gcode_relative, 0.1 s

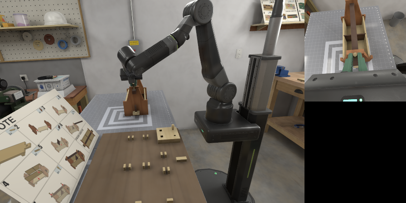R 561 -38 212, 1 -67 -74, -100 -1 0, 13. Base. Camera 479 835 453, -2 -93 -38, -100 4 -5

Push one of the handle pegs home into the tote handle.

G91 G1 X-0.7 Y0.5 Z-3.4 A0.0 B0.0 C0.0 S0.2
